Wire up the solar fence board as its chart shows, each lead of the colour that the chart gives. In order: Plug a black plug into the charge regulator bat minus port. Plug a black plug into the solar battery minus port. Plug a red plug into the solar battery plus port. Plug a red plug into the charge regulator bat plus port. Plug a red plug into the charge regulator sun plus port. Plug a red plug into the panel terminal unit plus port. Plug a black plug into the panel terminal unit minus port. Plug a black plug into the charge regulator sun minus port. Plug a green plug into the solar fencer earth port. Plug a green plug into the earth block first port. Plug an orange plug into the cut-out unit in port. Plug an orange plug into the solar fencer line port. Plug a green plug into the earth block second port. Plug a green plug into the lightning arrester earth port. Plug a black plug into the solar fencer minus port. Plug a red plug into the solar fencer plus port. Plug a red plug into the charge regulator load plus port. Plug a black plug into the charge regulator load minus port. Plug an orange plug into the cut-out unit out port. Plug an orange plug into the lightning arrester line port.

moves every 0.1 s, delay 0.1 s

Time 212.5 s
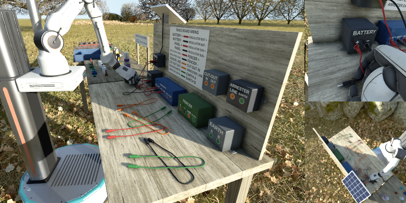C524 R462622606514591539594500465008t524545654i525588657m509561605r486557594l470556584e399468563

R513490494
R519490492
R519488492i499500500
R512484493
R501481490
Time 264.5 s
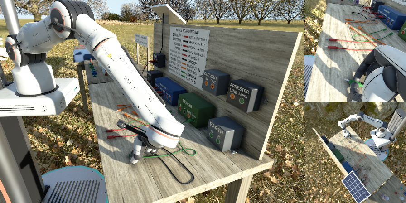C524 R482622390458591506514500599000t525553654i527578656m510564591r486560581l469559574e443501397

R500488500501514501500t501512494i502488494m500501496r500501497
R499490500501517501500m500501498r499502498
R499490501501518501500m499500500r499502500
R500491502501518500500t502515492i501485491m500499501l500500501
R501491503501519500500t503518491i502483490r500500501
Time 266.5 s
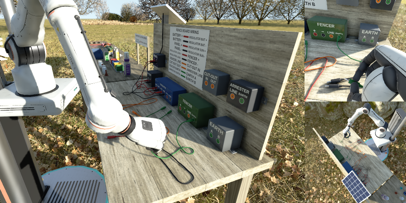C524 R499611398498588548599497510000t525553654i526578657m509564589r486561579l468560572e424473398

R511498505499517500500
R507499503499511500500
hold
Rt504523487i505478485
R499498500500500499500t503518490i504482489m500500499r500501498l501500499
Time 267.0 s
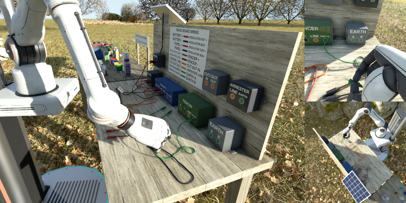C524 R504611400507588546599498490000t525553654i526578657m509564589r486561579l468560572e424469403

Rt503514493i503486492m500501497l500501498
Rt502511495i502489494m500501498l500501499
R501499501500501500500m500500501l501500500
R506499502500507500500r500500501l501499501
R511499504500514500500
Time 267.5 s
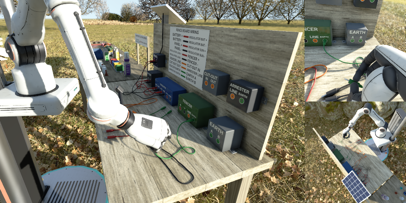C524 R504611400508588547599497488000t525553655i526578657m509565587r486562578l468560570e424469403

R513499505499518501500t502513494i502488493l501499501
R515500505499519501500t503515492i503486491
R515500505499518501500t503518491i504483490l501500501
R515500505498518501500t503520489i504481488
R516500505498518501500t504522487i505479486
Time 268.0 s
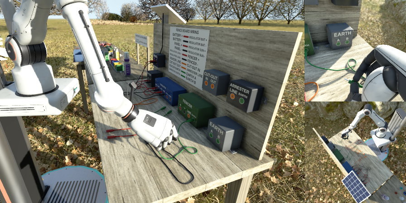C524 R513611401521589541590499456000t525553655i526578657m509565588r486562579l469559572e426466410

R515500505499517501500t504525486i505477485
R515500505499516501500
R515500504499515501500
R515500504499514501500
R514500504499512501500
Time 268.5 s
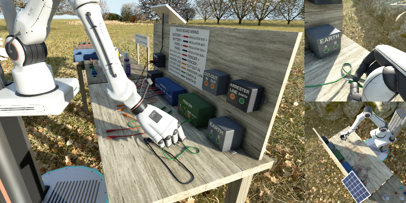C524 R523612403530589533572500431000t525553655i526578657m509565588r486562579l469559572e430465420

R513500504499511501500
R512500503499511501500
R512501503499511501500
R512501503499510501500
R512501503499510501500
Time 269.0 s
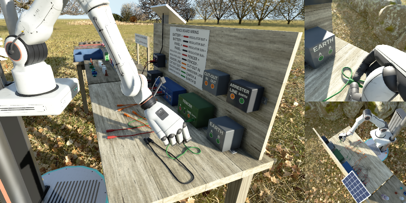C524 R530613404534590525556502417000t525553655i526578657m509565588r486562579l469559572e434467426

R512500503500510501500
R512501503500510501500
R513502503499510501500
R514503503499511501500
R513504504500510501500
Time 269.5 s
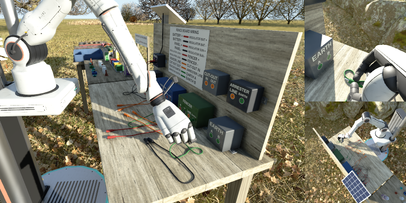C524 R537614405536591519540503408000t525553655i526578657m509565588r486562579l469559572e438471432

R511503503500509500500
R507503503500507500500
R503501502
hold
Rt504523487i505478486
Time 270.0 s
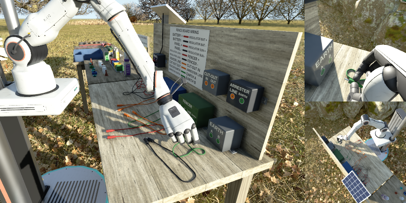C524 R542616406538591514528503404000t525553655i526578657m509565588r486562579l469559572e442475435

Rt503519490i504482489m500500499r499500499l500501499
Rt502514492i503486491m500501498r499501498l500501498
Rt502511494i502489494m500500499l500501499
R499499499l501500500
Rm500499501r500499501l501499501
hold
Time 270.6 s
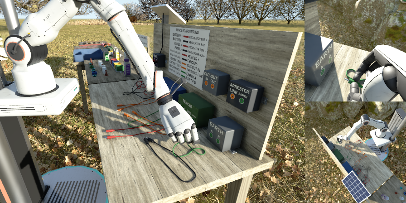C524 R542616406538591514528503404000t525553655i526578657m509565587r485562577l468561570e442475435

hold
R508500501499498502500
R516501503498496504500
R519501504498495505500
R517501504499495504500
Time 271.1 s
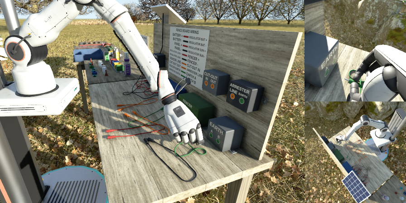C524 R546617407533593514532503405000t525553655i526578657m509564588r485561579l468560571e444477436

R518499505499497502500t502513493i503488493m500500501l501500501
R518499506
R515498506t502511494i502489494
R511499504
R507498503t502513494i501488493
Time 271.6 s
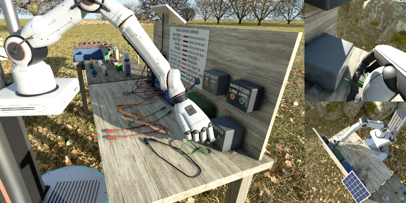C524 R556617409529594515535503406000t526553655i527578657m509564588r485561579l468560572e448483437

R505499502t502511494i502489494
R504499502
R503499501
Rt502514493i502487492
Rt503517492i503485491
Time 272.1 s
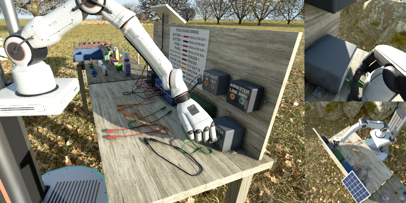C524 R558617410530594514535503406000t525552654i527578657m509564588r485561579l468560572e449484437

Rt503519490i503483489
Rt504521489i502480487
Rt504518490i496481487
Ri500482488
R500498500t505515492i502486491
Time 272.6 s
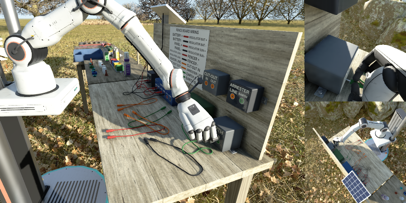C524 R558617410530594514535503406000t523553655i527578657m509564588r485561579l469560572e449485438

R499498501t505511494i501489493m500500499r500501499
R499497502t505512494i501488493
R499497502i502489494
R499498502t502512494i502490494m500500501
R500498501
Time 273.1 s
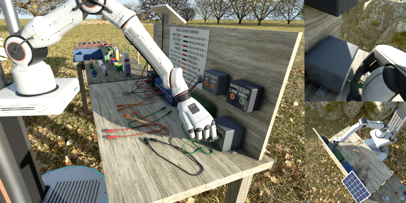C524 R558616411530594514535503406000t526552655i526578657m509564588r486562579l469560572e449484438

R501499501r500499500
Rt502513494i502489494
Rt503515492i503486492
Rt502513494i502488494
Rt502511494i502490494
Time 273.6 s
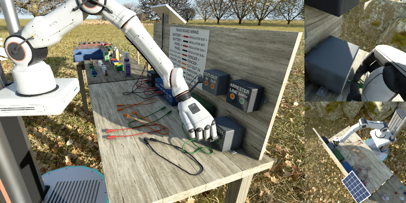C524 R559616411530594514535503406000t526553655i526578657m509564589r486561579l469560572e449484438

R497498499t503515492i503486492
R494498498t502512494i502490494r500501499
R493499498
Ri501489494
hold
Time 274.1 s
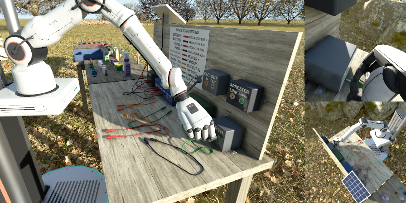C524 R557616411530594514535503406000t526553655i526578657m509564589r486562579l469560572e448483438

hold
hold
hold
R501499498
R503499497
R504500499
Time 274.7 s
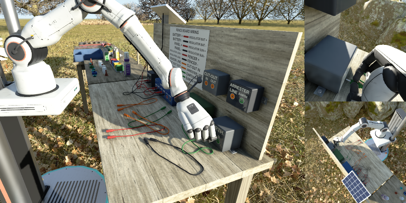C524 R558616410530594514535503406000t526553655i526578657m509564589r486562579l469560572e448483438

R503500501
R503499502
R503498502
Rt503514493i502487493r499500500
Rt504517491i503485491
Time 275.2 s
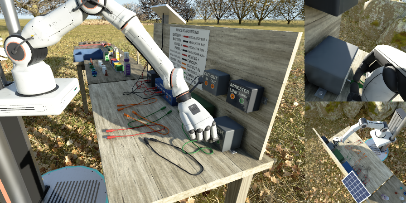C524 R559617410530594514535503406000t525553655i526578657m509564589r486562579l469560572e449485437

R502498501t504519490i504483490
Rt504521488i504480487
Rt504524487i504478486
Rt504525485i505477485
R502498503
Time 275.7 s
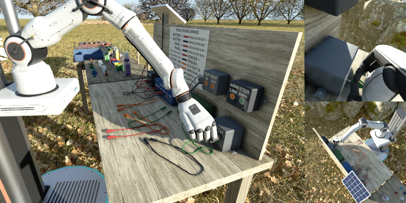C524 R559617410530594514535503406000t525553655i526578657m509564589r485562579l468560572e449485437

hold
R503498504
R505498504
hold
hold
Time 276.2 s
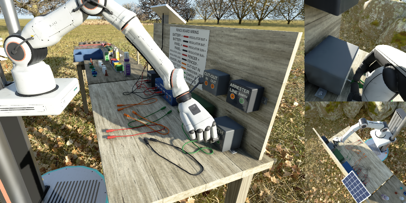C524 R559617410530594514535503406000t524553654i526578657m509564589r485562579l468560572e449485438

R500497502
R497497501
R496498501
hold
Rt505521488i504480488r500500499
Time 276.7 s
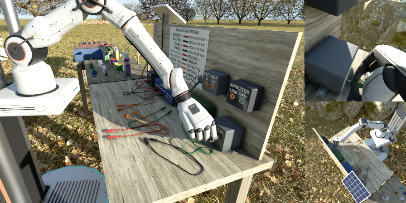C524 R559616411530594515535503406000t525553655i526578657m509564589r485562579l468560572e449484438

Rt504517491i503484491m500501498r500501498l500501498
Rt503513494i502488494
Rt503511494i502490494m500500499l500500499
Rr500500501l501499501
hold
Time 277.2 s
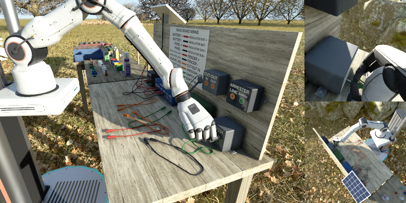C524 R558616411530594514535503406000t526553655i526578657m509565587r485562577l468560570e449484438

hold
Rm500500501r500499500l501500501
hold
R495499498t502510495i501492496
R486499495t502508496i501493497
R476498493500501499500t502507496i501494497m500500501
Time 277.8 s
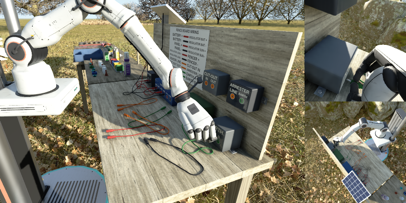C524 R557616410530594514535503406000t526552655i526578657m509564588r486561579l468560572e449484438

R467497494501502498500t502506497i501495498
R462496499501502497500
R460495506500502497500t501506497
R461497513500503497500t501507497i501495497
R461501518500503496500i501494496
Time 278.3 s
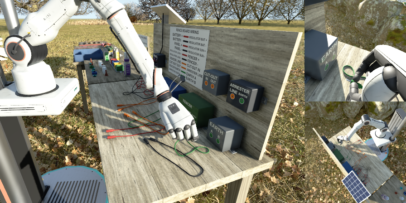C524 R539614410535593514532502405000t526552655i526578657m509564589r486561579l468560572e441473437

R466507518500503497500t501508496i501493496
R478512513500502498500t501509496
R489512506500501499500t501510495i501492496
R495507502t501508496i501493497
Rt501505497i501496498
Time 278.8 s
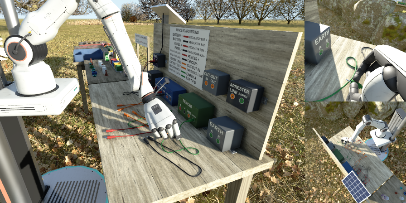C524 R527619417540591512528500404000t526552655i526578657m509564589r486561579l468560572e439471442

Rt500504498
Rr500500501
R499501500i500497498m500499501
R499505500
R499508500
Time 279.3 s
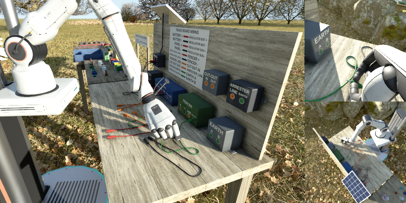C524 R527620417540591512529500404000t526552655i526578657m509564589r486561580l468560572e440471442

R499507500
R499505500
R499503500
hold
R500500500
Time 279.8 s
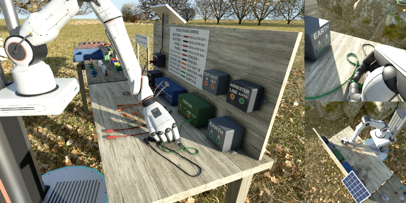C524 R527623417540591512529500404000t526552655i526578657m509563590r486561580l468560572e442474442

hold
hold
hold
Rt500502499i500498499
Rt500501500i500499500
Rt500499500i500501500
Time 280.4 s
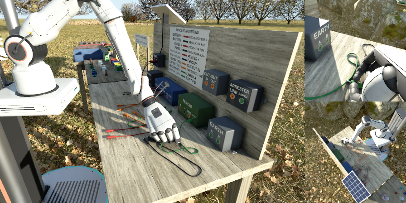C524 R527623417540591512529500404000t526552655i526579657m509563590r486561580l468560572e442474442

Rt500498500i500502500
Rt500497500i500503500
Rt500497500i499503500
R499499499t500494500i499507500m500499506r500497504l501497503
Rt499496500m500499508r500498504l500498503
